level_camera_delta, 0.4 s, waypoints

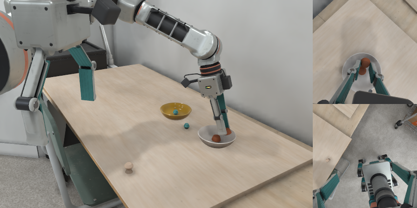R -138 206 410, 0 100 0, -22 0 -97, 144. L 217 440 825, 26 95 -15, -47 -1 -88, 26. Camera 521, 0 40 92, 100 -1 0

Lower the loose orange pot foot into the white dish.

R500500500500500500501 L500503500500500499498
